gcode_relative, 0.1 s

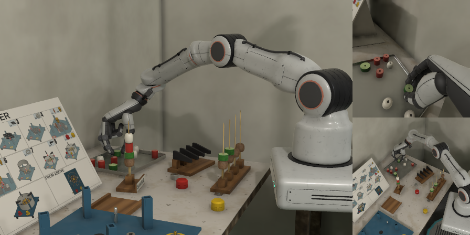R 721 -401 28, -3 22 -98, 98 18 1, 22, tips 21 44 177, 34 87 178, 9 88 178, -14 57 90, -30 57 81. Base. Camera 278 1291 522, 13 -97 -21, -99 -13 0

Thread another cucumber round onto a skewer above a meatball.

G91 G1 X0.0 Y0.0 Z0.0 A0.0 B0.0 C0.0 S7.2
